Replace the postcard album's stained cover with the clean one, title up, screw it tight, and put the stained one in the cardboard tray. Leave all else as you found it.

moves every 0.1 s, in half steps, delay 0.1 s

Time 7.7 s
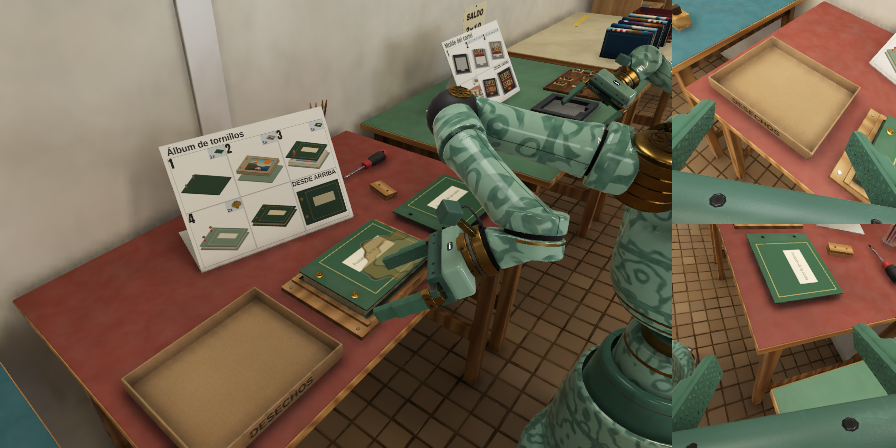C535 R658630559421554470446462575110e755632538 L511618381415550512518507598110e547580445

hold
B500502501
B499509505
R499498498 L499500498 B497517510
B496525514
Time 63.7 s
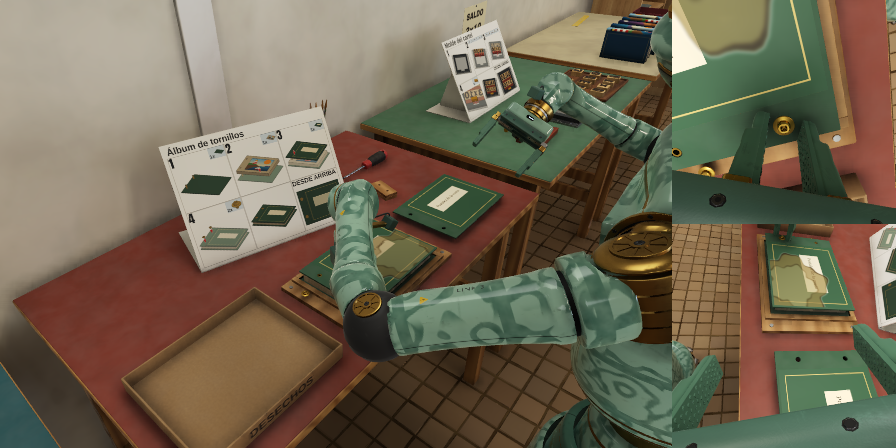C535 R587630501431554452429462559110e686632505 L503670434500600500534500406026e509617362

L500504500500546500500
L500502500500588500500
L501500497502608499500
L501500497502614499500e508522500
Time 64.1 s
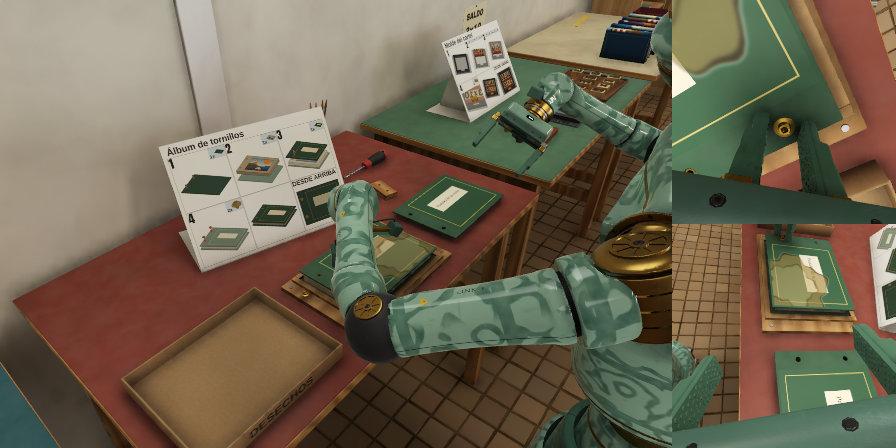C535 R587630501431554452429462559110e686632505 L503671434500600500501500400026e510619362

L499500498500614500500
L500500500501612502500
L500500500501612502500
L500500500500612500500e510518505
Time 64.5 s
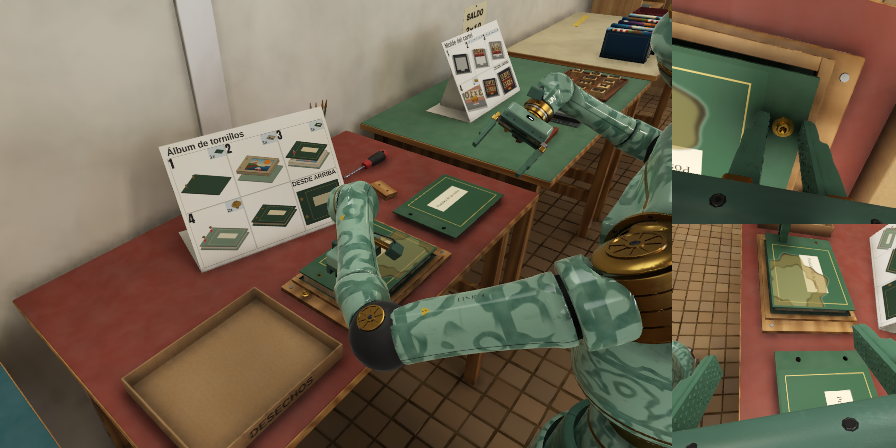C535 R587630501431554452429462559110e686632505 L503671434500600500427500432026e511623362

L500500500500612500500
L502500499500614500500
L502500499501614502500
L500500500501612502500e510520505
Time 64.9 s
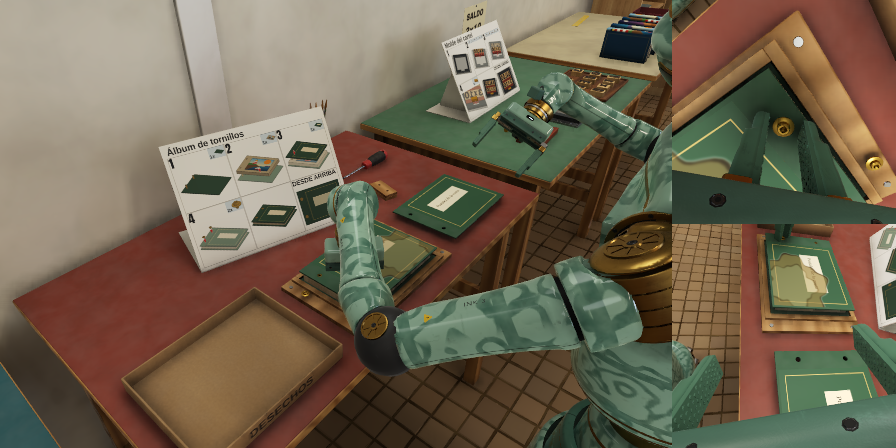C535 R587630501431554452429462559110e686632505 L503671434501600500400500509026e513626363

L500500500500612500500
L499500498500612500500
L502498499500612500500
L502500499501614502500e513520507
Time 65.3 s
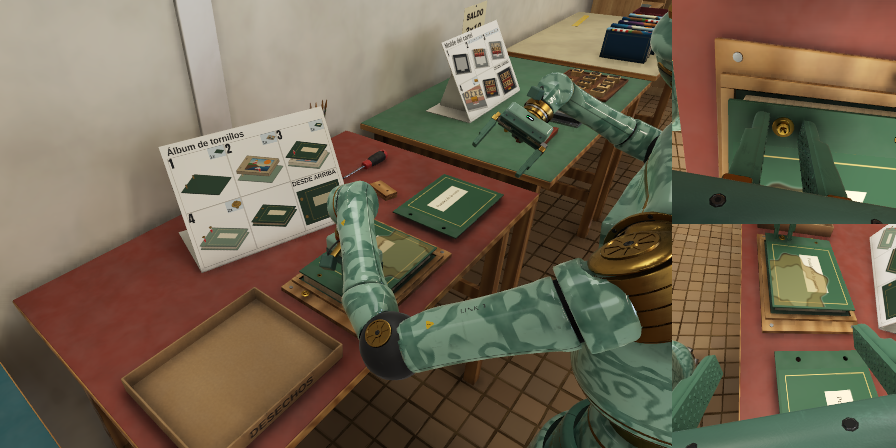C535 R587630501431554452429462560110e686632505 L503671434500600500440500580026e515629363

L500500500501614502500
L499500498500612500500
L499498498500612500500e513518509
L500500500500612500500
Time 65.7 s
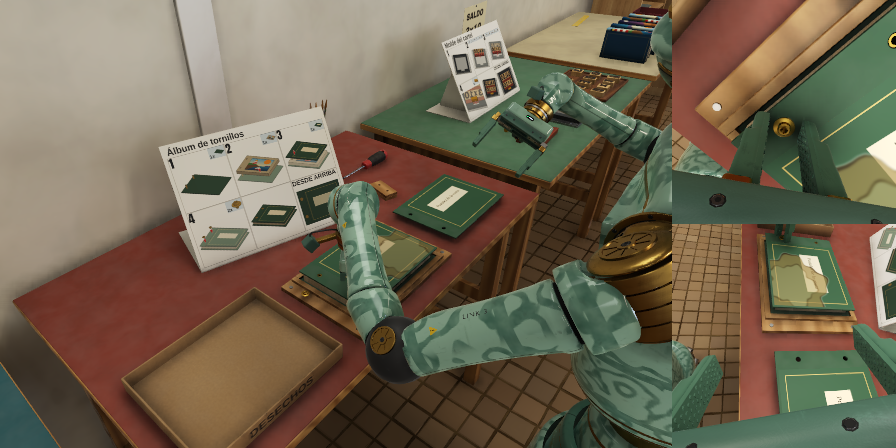C535 R587630501431554452429462559110e686632505 L503671434500600500520500598026e517633365

L502500499500612500500
L502500499500612500500e504506501
L499502498501612502500
L500502500503614501500e499500498
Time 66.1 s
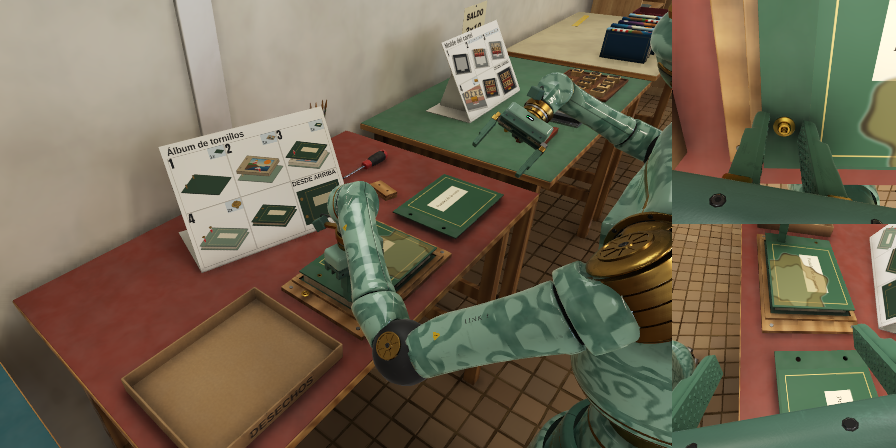C535 R587630501431554452429462559110e686632505 L503671434500600500586500551026e519636366

L502502499500614500500
L499502498500604500500
L499502498500566500500
hold
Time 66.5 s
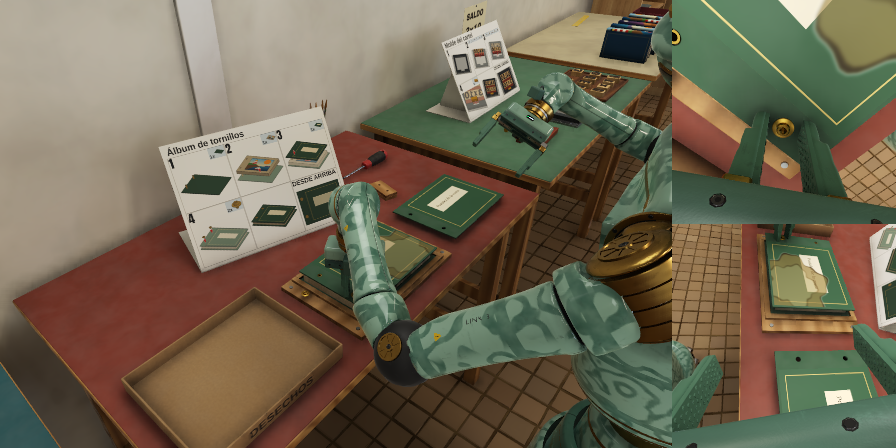C535 R587630501431554452429462559110e686632505 L503671434500600500596500472026e520637366

L500502500500504500500
hold
hold
L499500498500498500475
L499498498500492500500
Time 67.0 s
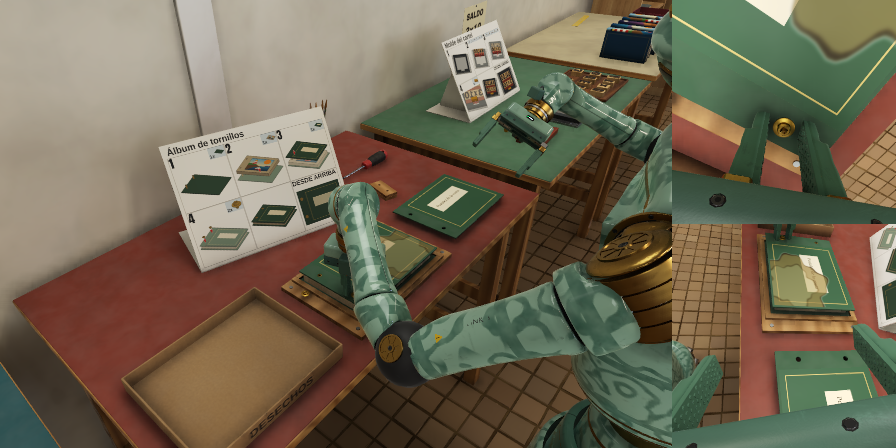C535 R587630501431554452429462559110e686632505 L503671434500600500592500462026e520637366

L499498498500452500500
L502498499500410500500
L500498500500390500500e488484495
L500498500500388500500
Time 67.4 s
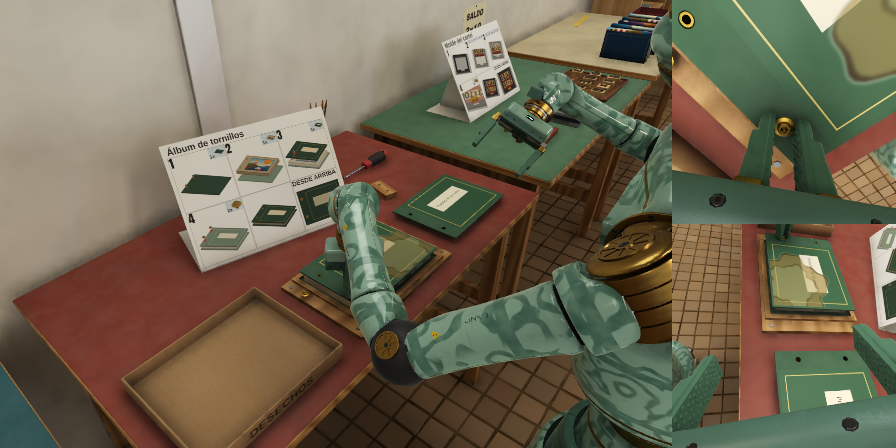C535 R587630501431554452429462559110e686632505 L503671434500600500600500505016e519635365

L500498500500388500500
L500498500500388500500
L500498500500388500500e490486495
L500498500500386500500
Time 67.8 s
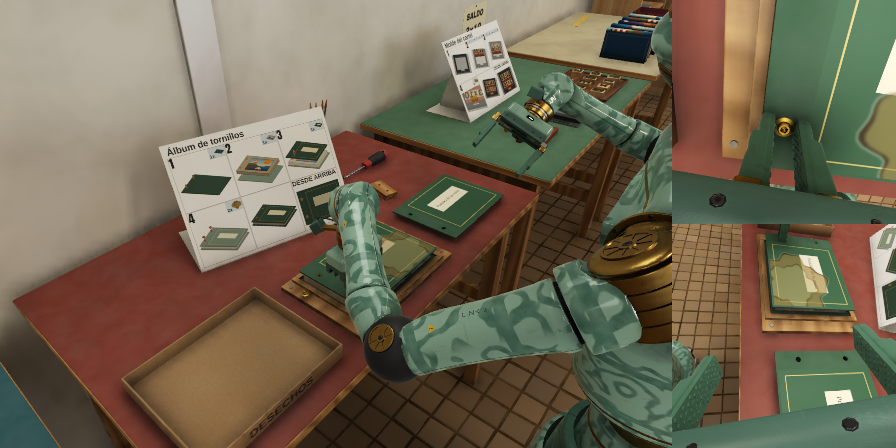C535 R587630501431554452429462559110e686632505 L503671434500600500564500577016e516631364

L500498500500386500500
L500498500500388500500
L499500498500388500500e492486496
L499500498500386500500
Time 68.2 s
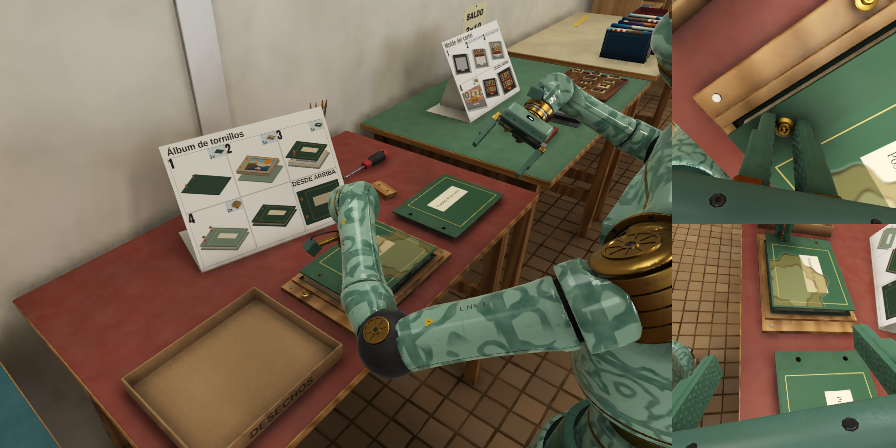C535 R587630501431554452429462559110e686632505 L503671434500600500485500599016e514628363

L499500498500386500500
L501500497500388500500
L501500497500388500500
L501500497500388500500e496490499
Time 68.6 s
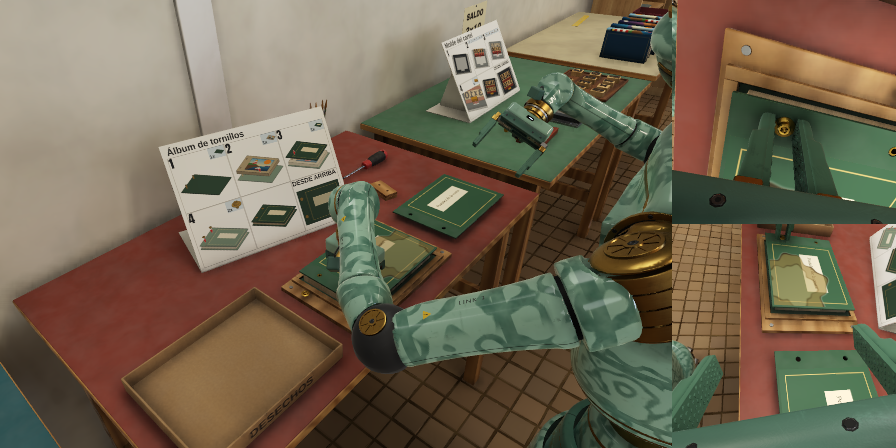C535 R587630501431554452429462560110e686632505 L503671434500600500416500555016e512624362

L501500497500388500500
L501500497500388500500
L501500497499386498500
L501500497499386498500
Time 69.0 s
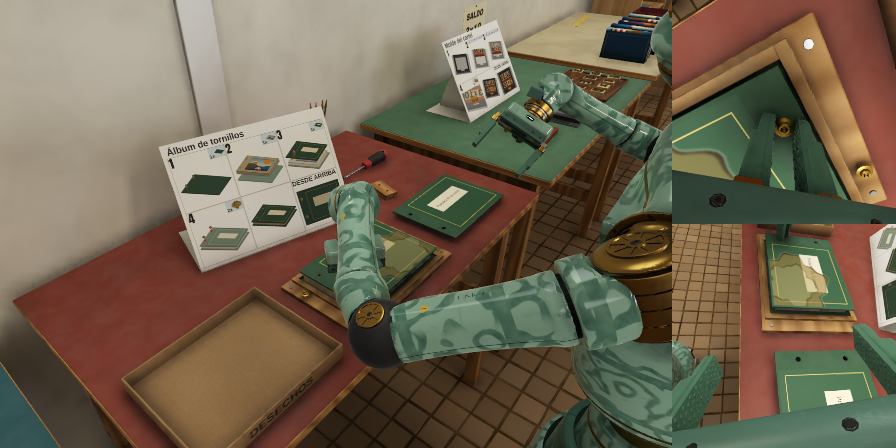C535 R587630501431554452429462560110e686632505 L503671434500600500403500475016e511621362

L502500499499388498500
L502500499500388500500
L502500499500388500500e496490499
L504500499500388500500
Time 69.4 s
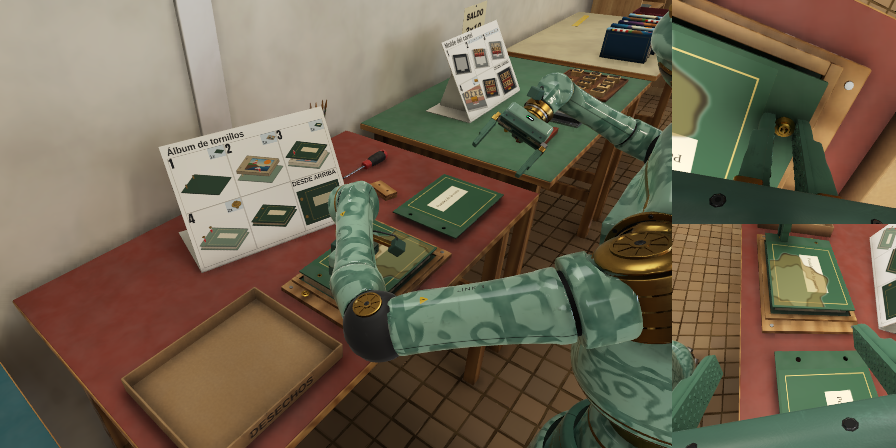C535 R587630501431554452429462559110e686632505 L503671434500600500454500411016e509617361

L504500499499388498500
L504500499499394498500
L504500499500432500500
L502500499500476500500
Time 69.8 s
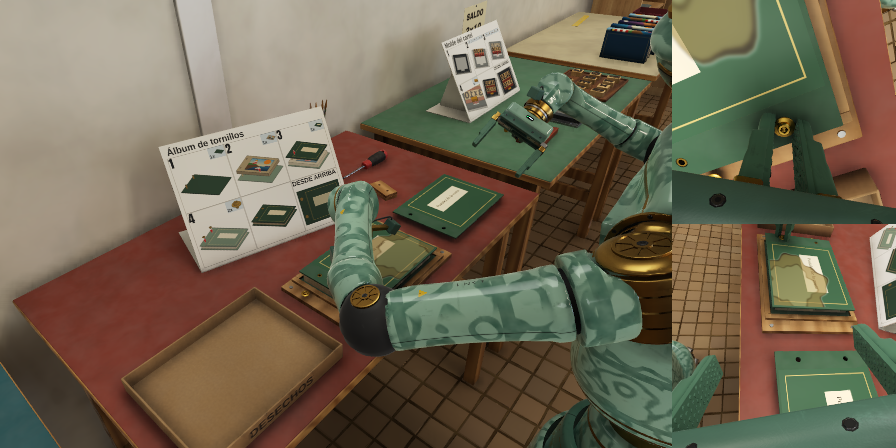C535 R586630501431554452429462559110e686632505 L503671434500600500530500405016e508614361

hold
hold
L502500499500502500510
hold
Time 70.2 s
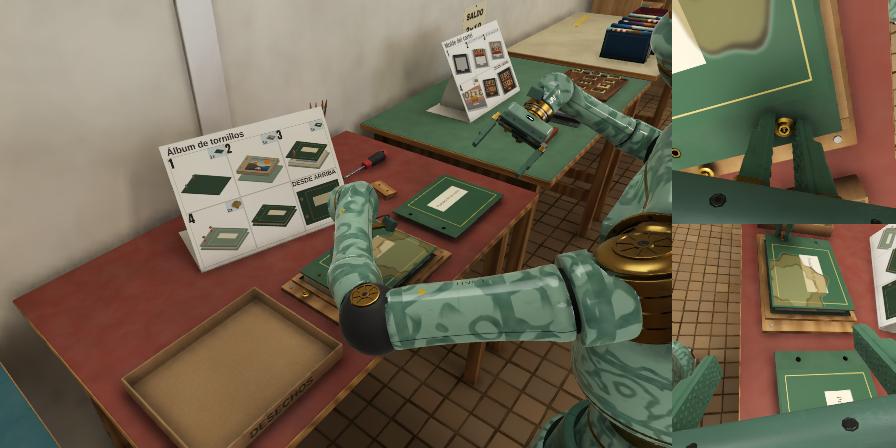C535 R587630501431554452429462559110e686632505 L503671434500600500534500406021e508614361

L502498499500500500500
hold
L500498500500524500500
L500498500500570500500
L500500500500602500500
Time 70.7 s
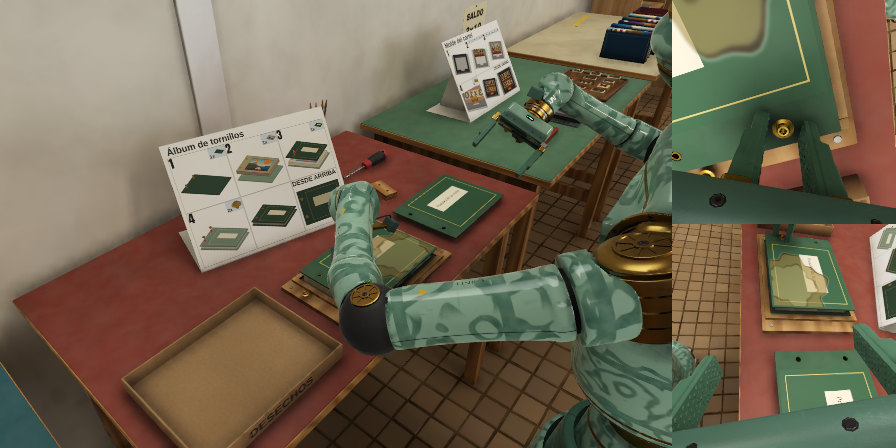C535 R587630501431554452429462559110e686632505 L503671434500600500527500404026e508614361

L500500500500612500500e507520502
L500500500500612500500
L501500497500612500500
L499498498500612500500
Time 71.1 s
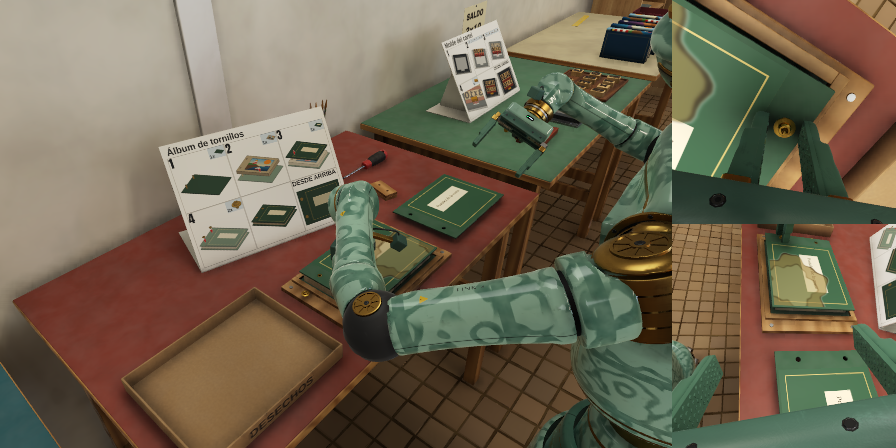C535 R587630501431554452429462559110e686632505 L503671434500600500451500413026e509618362

L500498500500612500500
L500498500500614500500e509520501
L502500499500614500500
L502500499500612500500
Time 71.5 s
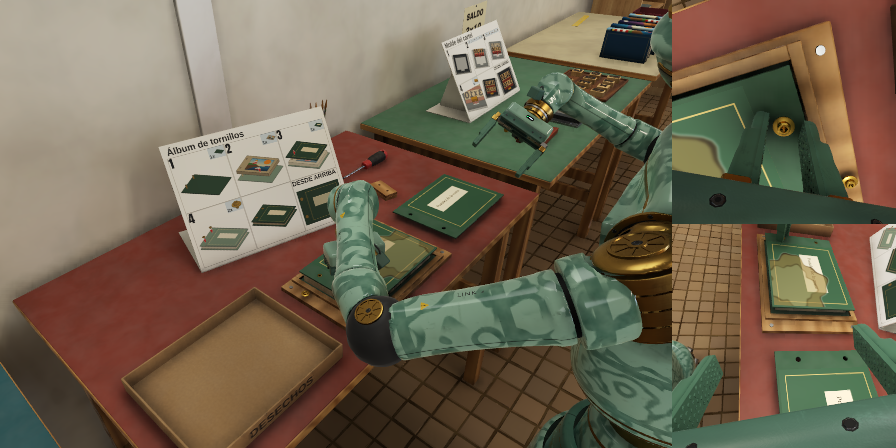C535 R587630501431554452429462559110e686632505 L503671434500600500402500478026e511621362

L500500500500612500500
L500498500503612501500
L499500498503612501500
L499500498500612500500e509520503
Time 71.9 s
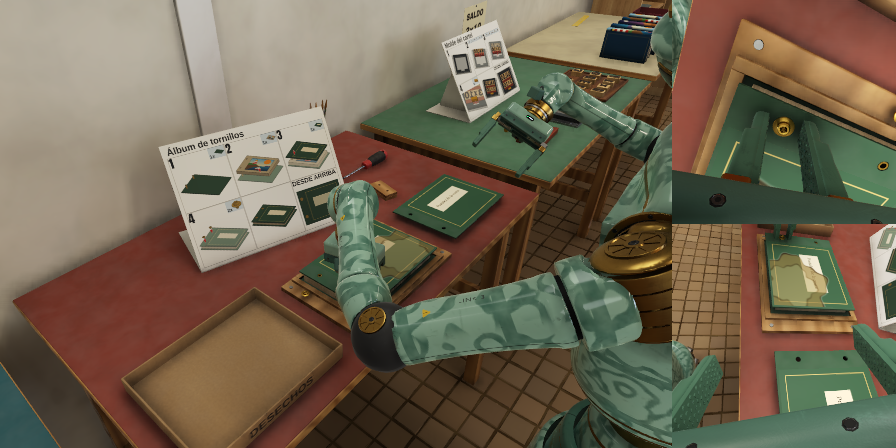C535 R587630501431554452429462560110e686632505 L503671434500600500418500558026e512624362

L500500500500614500500
L502500499500614500500
L501498497501612502500
L502498499501612502500e512518505
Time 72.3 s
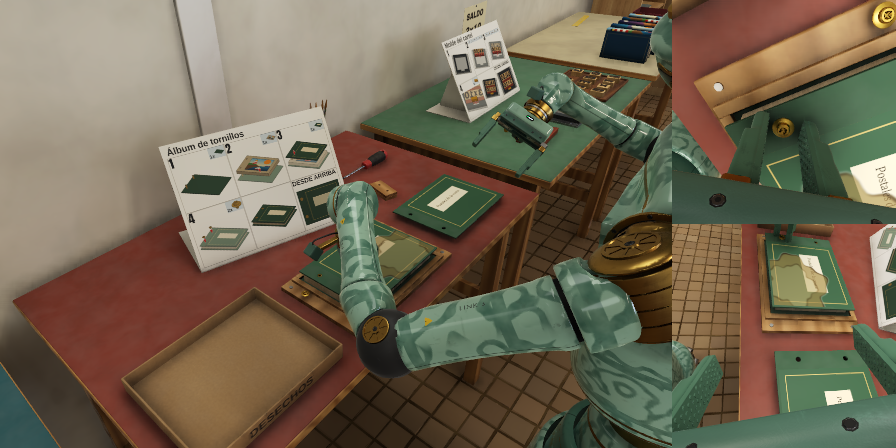C535 R587630501431554452429462560110e686632505 L503671434501600500489500599026e514628363

L500498500500612500500
L500500500500612500500
L500500500500614500500
L502500499500614500500e514522506
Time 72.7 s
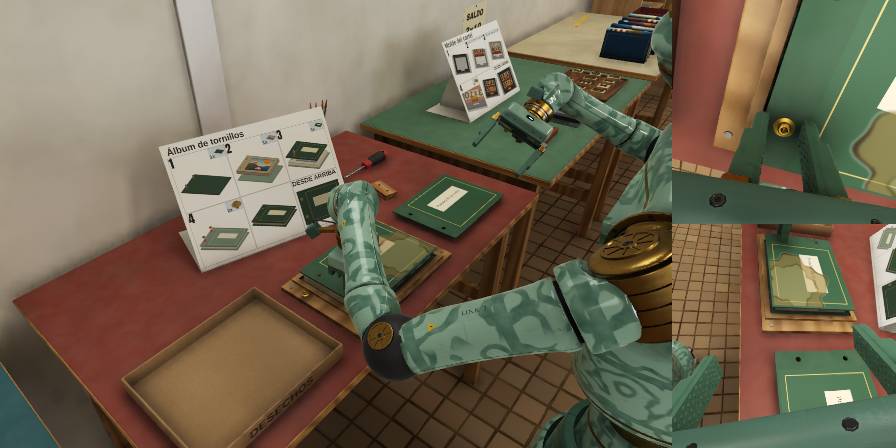C535 R587630501431554452429462559110e686632505 L503671434500600500566500575026e516631364

L502500499502612499500
L500500500502612499500
L499500498501612502500
L499500498501588502500
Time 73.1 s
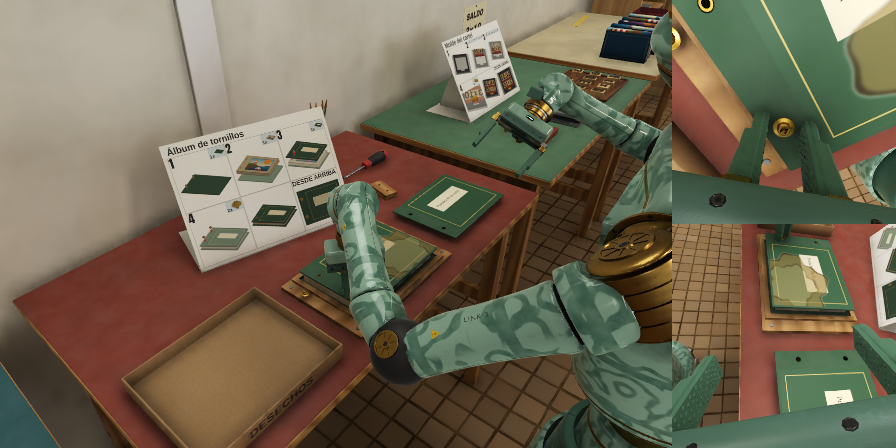C535 R587630501431554452429462560110e686632505 L503671434501600500600499501026e519635365

L500498500500544500500
L500498500
hold
hold
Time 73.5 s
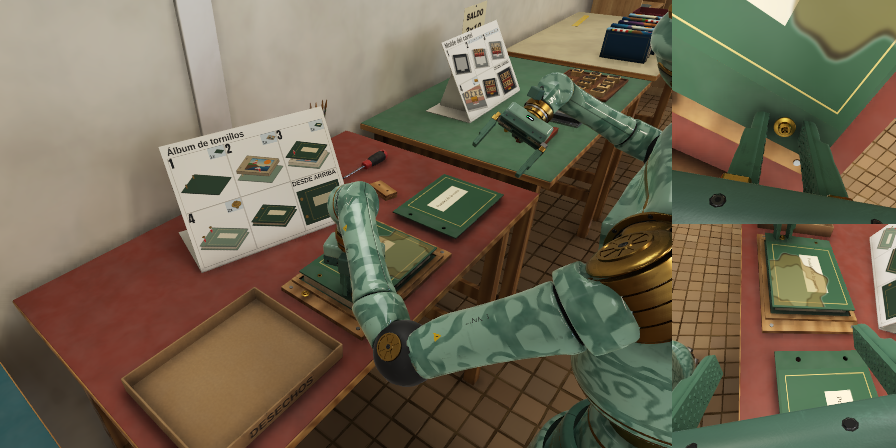C535 R587630501431554452429462559110e686632505 L503671434500600500592500462026e520636366

L500500500500498500474
hold
hold
hold
L502498499500476500500e502502499
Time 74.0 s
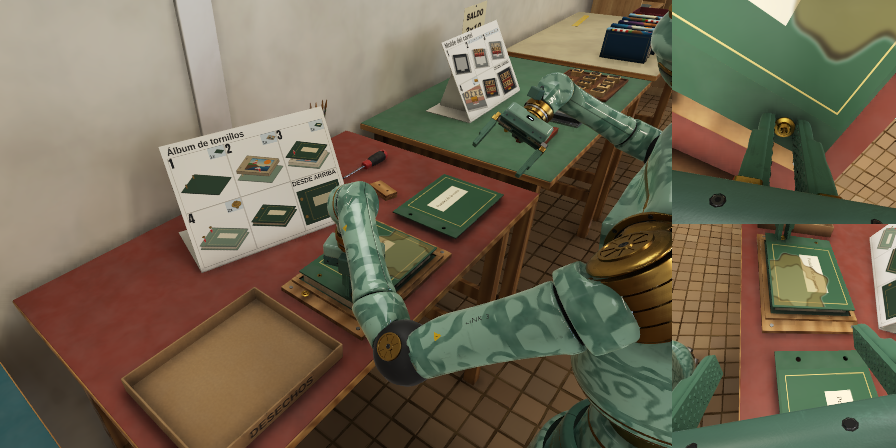C535 R587630501431554452429462559110e686632505 L503671434500600500593500462017e520636366

L502498499500432500500
L502500499500400500500
L502500499500388500500
L502500499500388500500e489486493
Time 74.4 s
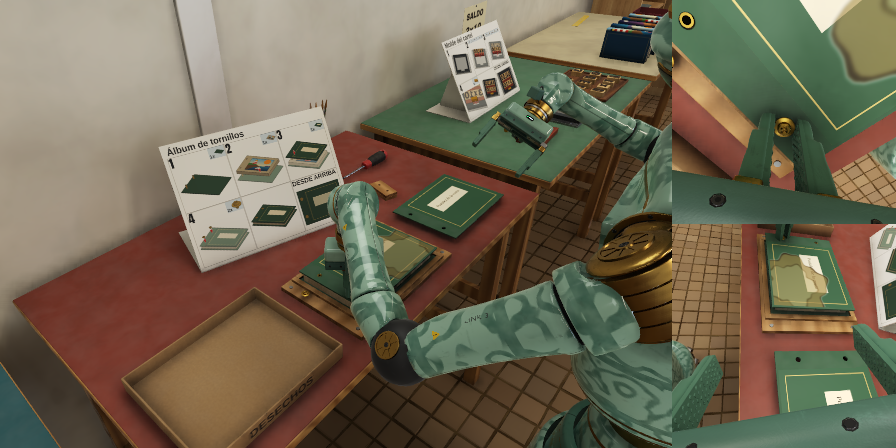C535 R587630501431554452429462559110e686632505 L503671434500600500600500505017e518635365

L500500500500388500500
L500500500498386501500
L500500500498386501500
L502500499500388500500e492488496
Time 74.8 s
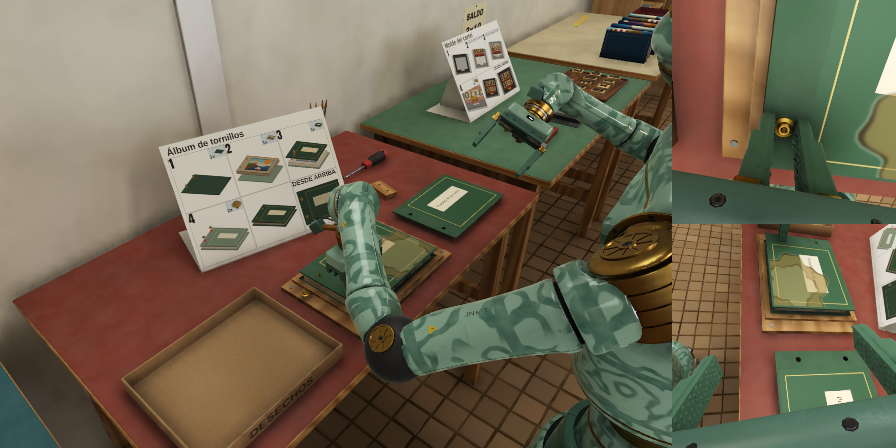C535 R587630500431554452429462559110e686632505 L503671434500600500563500578017e516631364

L502500499500388500500
L502500499500388500500
L502500499500388500500
L502500499500386500500
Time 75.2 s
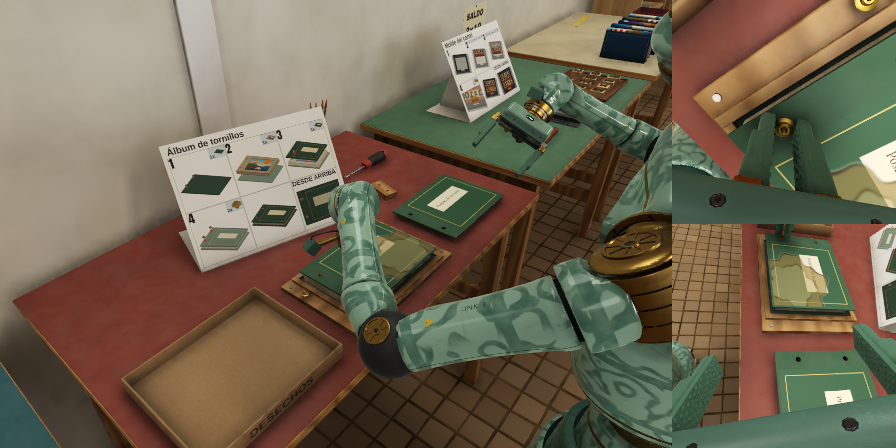C535 R587630501431554452429462559110e686632505 L503671434500600500485500599017e514627363

L501500497499386498500e492488496
L501500497499388498500
L502500499500388500500
L502500499500388500500
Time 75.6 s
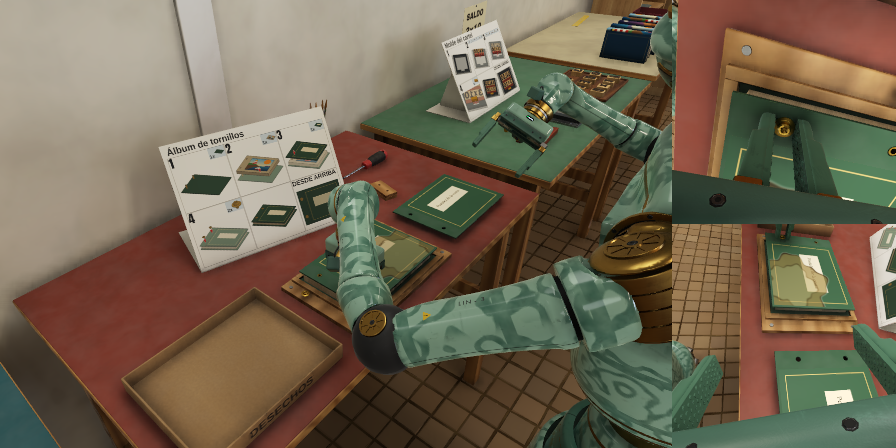C535 R587630501431554452429462560110e686632505 L503671434500600500416500555017e512624362

L501500497500388500500
L501500497499388498500e496490499
L502500499499386498500
L502500499500386500500
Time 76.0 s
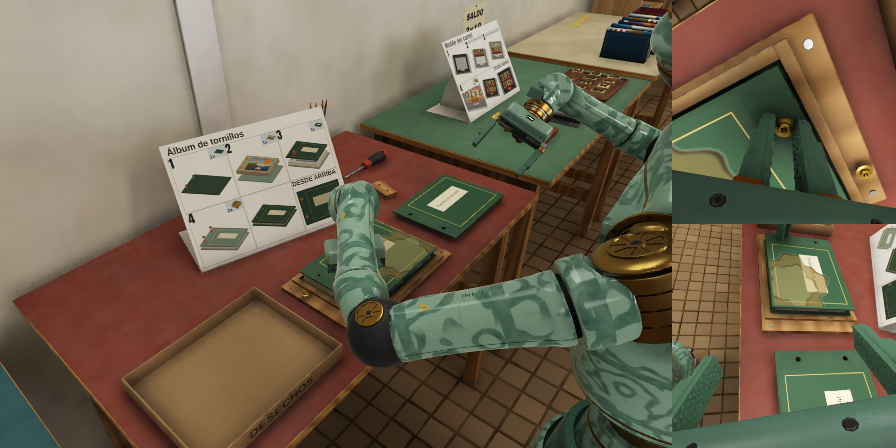C535 R587630501431554452429462560110e686632505 L503671434500600500403500475017e510621362

L502500499500388500500
L502500499499388498500
L502500499499388498500
L502500499500388500500
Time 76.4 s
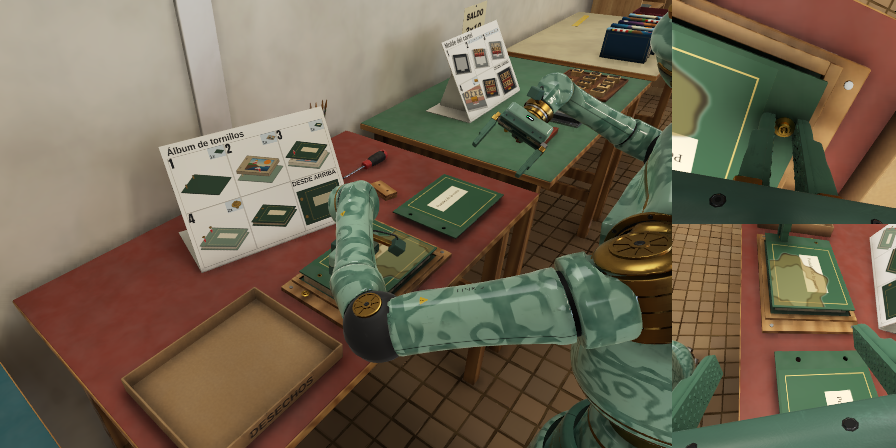C535 R587630501431554452429462559110e686632505 L503671434500600500454500411017e509617362

L502500499500388500500e497490499
L502500499500412500500
L502500499500456500500
hold
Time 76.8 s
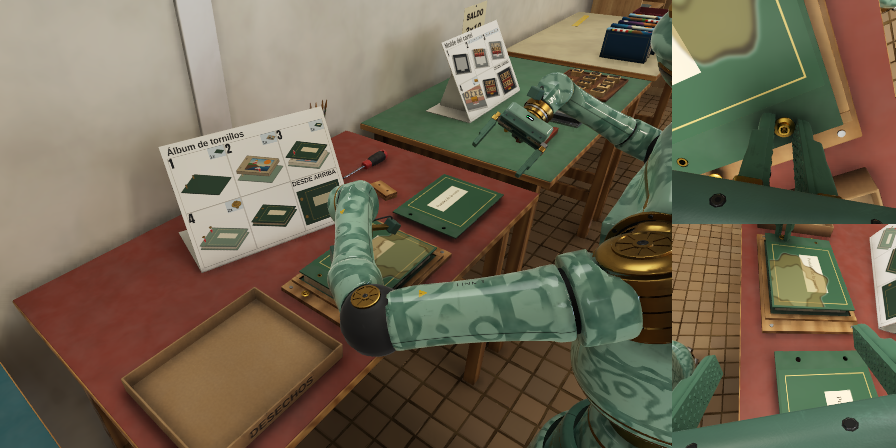C535 R587630501431554452429462559110e686632505 L503671434500600500529500404017e508614361

hold
L502500499500500500510
hold
hold
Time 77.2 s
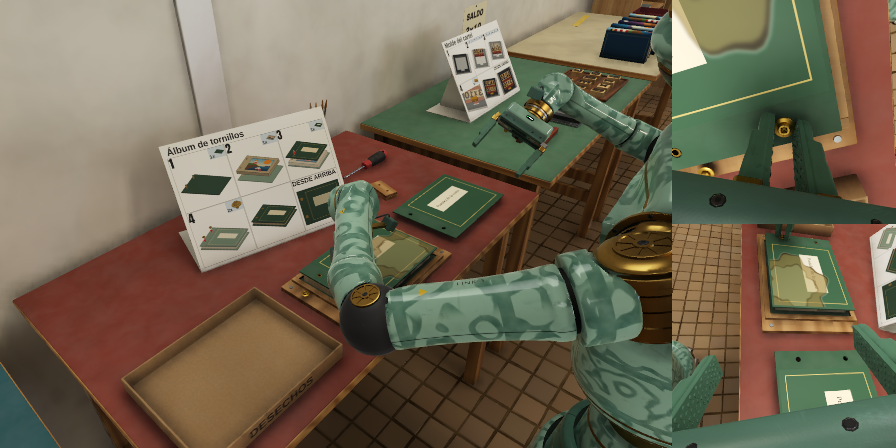C535 R587630501431554452429462560110e686632505 L503671434500600500534500406025e508614361

hold
L500498500500508500500
L500498500500548500500
L502500499500590500500
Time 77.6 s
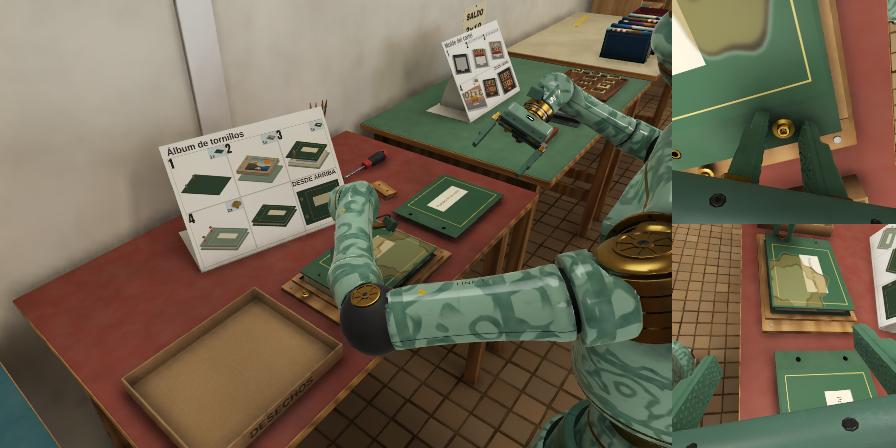C535 R587630501431554452429462559110e686632505 L503671434500600500532500405027e508614361

L502500499500610500500
L500498500500612500500
L499498498500612500500
L499500498500612500500e506522500
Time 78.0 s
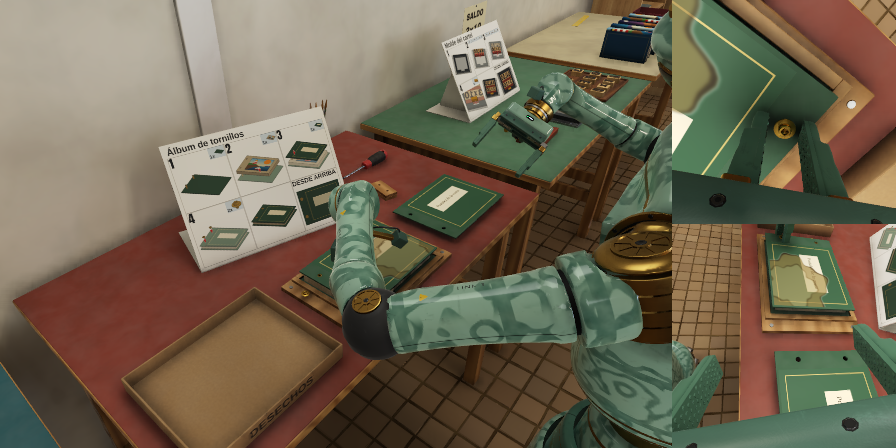C535 R587630501431554452429462559110e686632505 L503671434500600500460500408027e509617362

L500500500500612500500
L500500500500612500500
L500498500500614500500
L501500497500614500500
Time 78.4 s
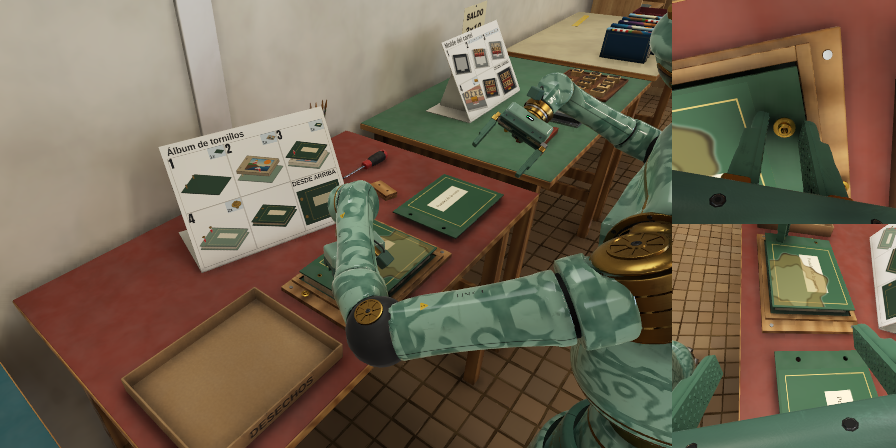C535 R587630501431554452429462560110e686632505 L503671434500600500405500468027e510620362

L502500499500612500500
L500500500500612500500e511520503
L500498500500612500500
L501500497500612500500
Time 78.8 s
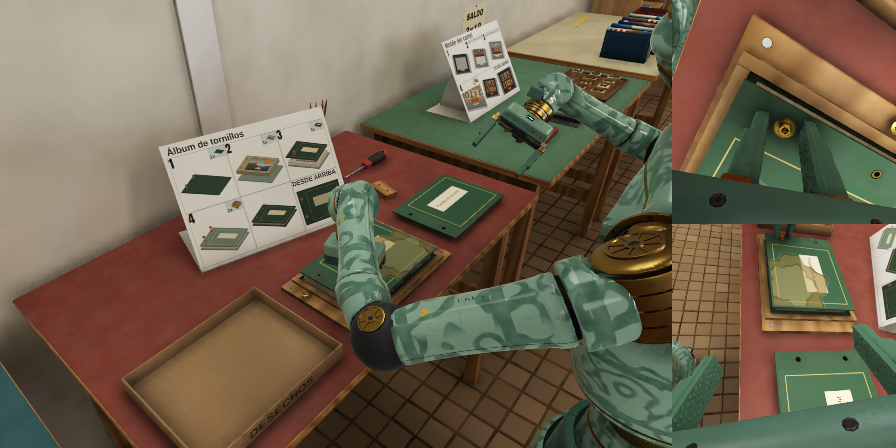C535 R587630501431554452429462559110e686632505 L503671434500600500413500549027e512624362

L500500500503612501500
L500500500503614501500
L500498500500614500500e510520505
L501498497500612500500
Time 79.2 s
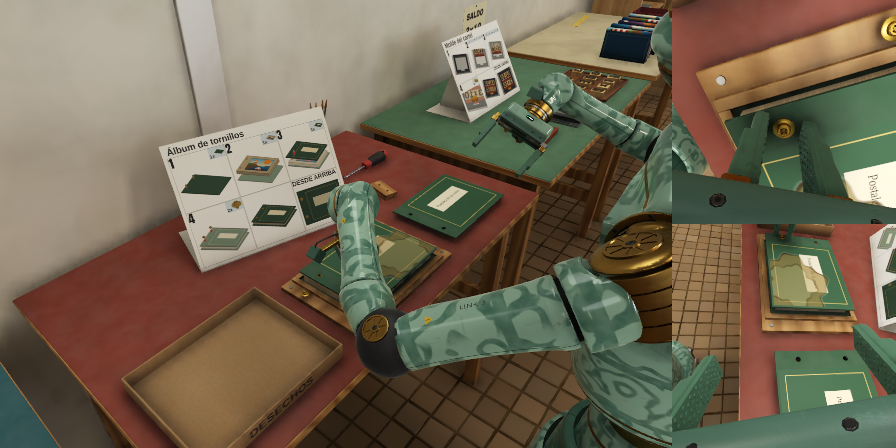C535 R587630501431554452429462560110e686632505 L503671434500600500478500598027e514627363

L500500500500612500500
L500500500501612502500
L502500499500612500500
L501498497500612500500e514520506
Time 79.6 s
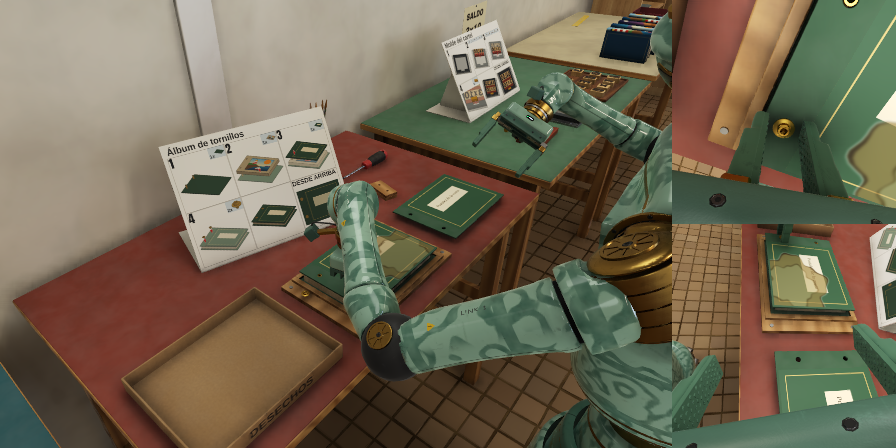C535 R587630501431554452429462559110e686632505 L503671434500600500558500582027e516631364

L499500498500614500500
L500500500500614500500
L500500500500612500500
L500498500502604499500e515518508
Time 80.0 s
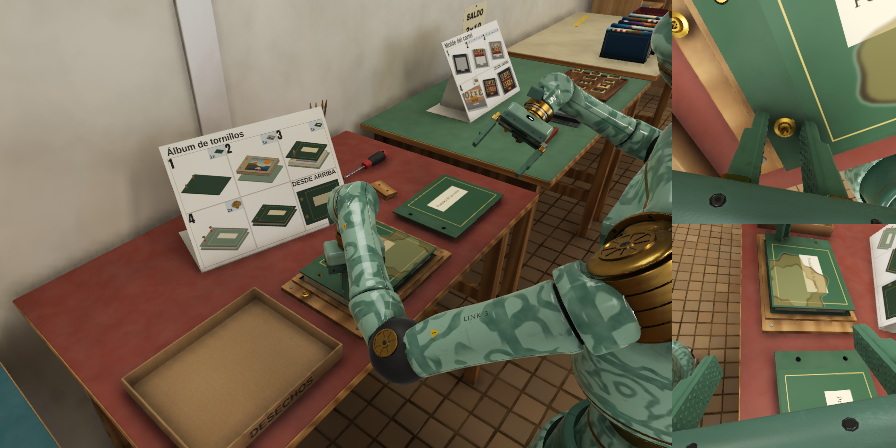C535 R587630501431554452429462559110e686632505 L503671434500600499599500511027e518634365

L502498499502566499500
L502500499501524502500
hold
hold
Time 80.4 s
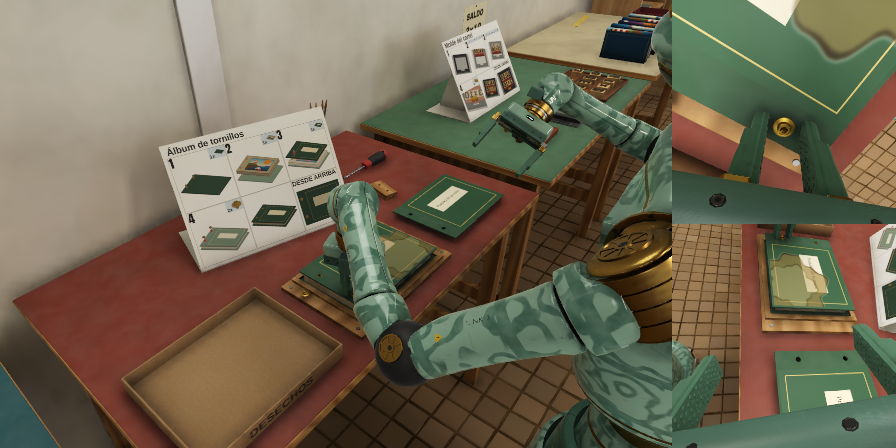C535 R587630501431554452429462559110e686632505 L503671434500600500592500462027e520637366

L499498498500500500474
hold
hold
hold
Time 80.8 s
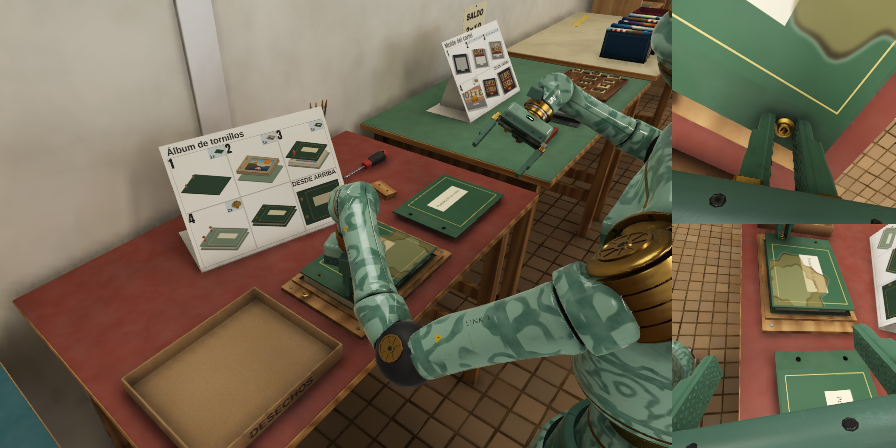C535 R587630501431554452429462560110e686632505 L503671434500600500592500462016e520637366

L500498500500492500500
L500498500500452500500
L500498500500412500500
L500498500500392500500
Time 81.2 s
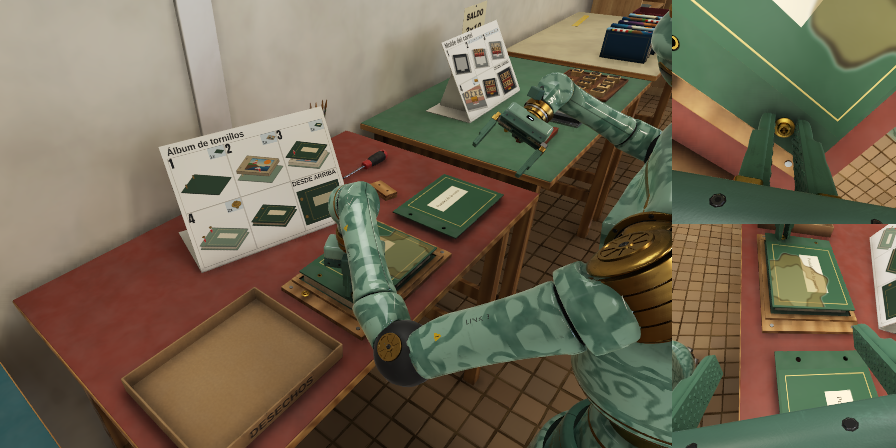C535 R587630501431554452429462559110e686632505 L503671434500600500599500485016e520636366

L500498500500388500500e487486493
L500498500500386500500
L500498500500386500500
L500498500500388500500
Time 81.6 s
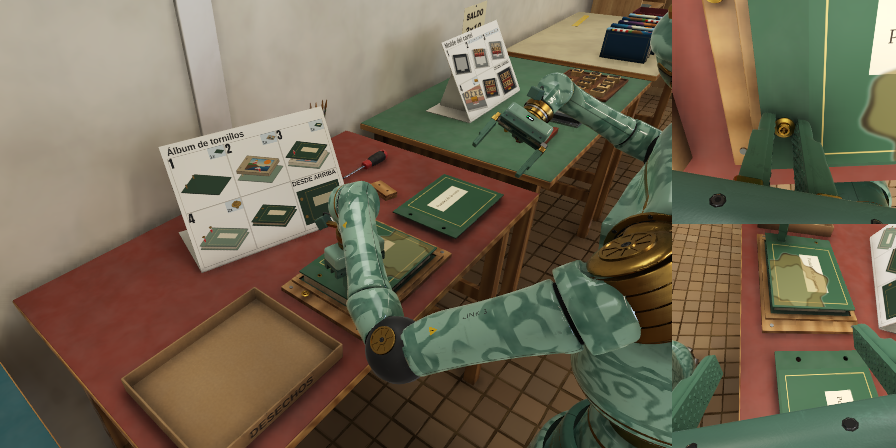C535 R587630501431554452429462560110e686632505 L503671434500600500578500563016e517632364

L500500500500388500500e492486496
L500500500500388500500
L500500500500388500500
L500500500500386500500
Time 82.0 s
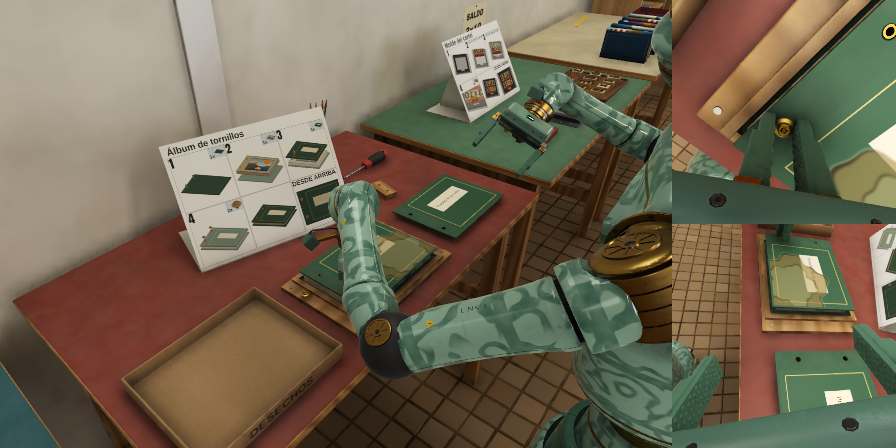C535 R587630501431554452429462559110e686632505 L503671434500600500506500600016e515629363

L500500500500386500500e492488496
L502500499500388500500
L502500499500388500500
L502500499500388500500
